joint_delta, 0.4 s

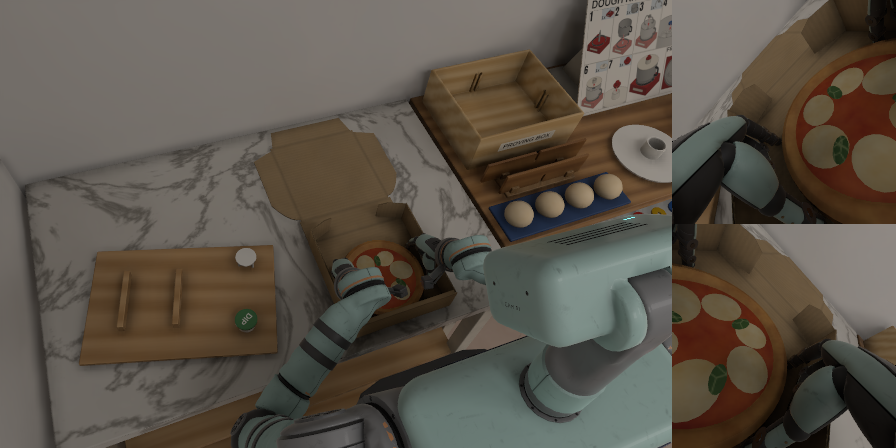R joints 17 28 -38 122 36 -104 83, 399 -126 12, 0 4 -100, 100 0 0, 58, tips 12 -9 103, 15 86 104, 5 36 62. L joints 22 16 -45 115 31 -111 90, 397 47 12, 0 -4 -100, -100 -1 0, 59, tips 13 9 104, 13 -88 104, 5 -36 62. Torso joints 296. Base. Camera -48 325 1009, 50 -26 -83, -35 -93 9

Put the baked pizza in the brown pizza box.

R500499505508508487501504t501498500i498503499m500500500 L498498505508505489499503t500503499i500499499m500500499 B500500500
